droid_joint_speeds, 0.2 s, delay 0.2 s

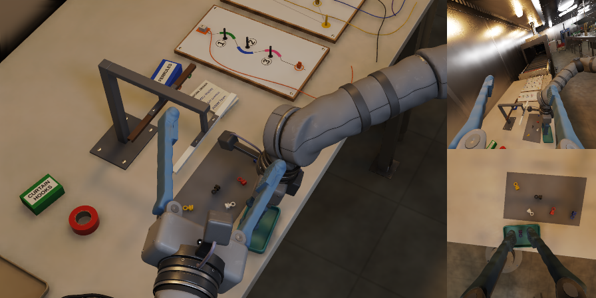R joints 83 43 -94 109 97 -85 -113, 547 -149 49, 24 13 -96, 44 -90 -1, 26. L joints 58 32 -22 139 -138 74 -23, 443 14 491, 52 -86 -1, -74 -44 -50, 124. Camera 80 359 1142, 44 -42 -79, -74 -68 -5

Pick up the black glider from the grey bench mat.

[-0.38, 0.33, 0.15, 0.29, -0.94, 0.71, -0.16, 0.79, -0.84, -0.03, -0.01, -0.43, 0.94, -1.38, -0.97, 0.27]
